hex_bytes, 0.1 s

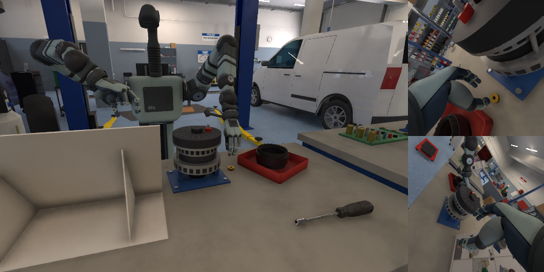R -248 144 654, 22 98 -3, 97 -22 -11, 57, tips 12 5 104, 20 74 105, 6 74 105, -8 34 55. L 98 301 710, -1 100 0, -19 0 98, 35, tips 13 -15 104, 20 -63 105, 5 -63 105, -8 -34 56. Base. Camera 384, 0 33 95, 100 -1 0

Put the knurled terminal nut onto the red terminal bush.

8008008008008008004AB8008008008008008008008008008008008007EF80788181C7FD814919800800800800800800800800800800800800800800800
